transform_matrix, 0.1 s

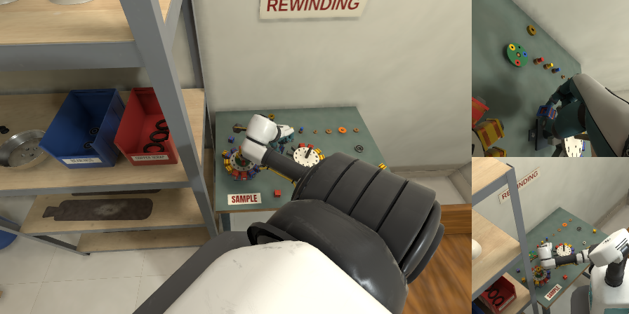R 265 -515 882, -33 -11 -94, 32 -95 0, 7, tips 16 31 124, 16 62 125, 6 45 62, -10 43 56, -22 42 51. Base. Head -45 55. Camera 41 -56 1528, 40 -40 -82, -71 -71 0
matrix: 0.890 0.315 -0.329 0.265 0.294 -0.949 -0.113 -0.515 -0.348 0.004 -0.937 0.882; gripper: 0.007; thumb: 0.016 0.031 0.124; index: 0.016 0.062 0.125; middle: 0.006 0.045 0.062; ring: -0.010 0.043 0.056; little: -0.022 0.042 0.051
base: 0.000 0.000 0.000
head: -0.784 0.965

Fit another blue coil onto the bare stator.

matrix: 0.890 0.311 -0.333 0.261 0.287 -0.950 -0.120 -0.515 -0.353 0.011 -0.935 0.882; gripper: 0.000; thumb: 0.018 0.048 0.119; index: 0.018 0.046 0.119; ring: -0.011 0.043 0.056
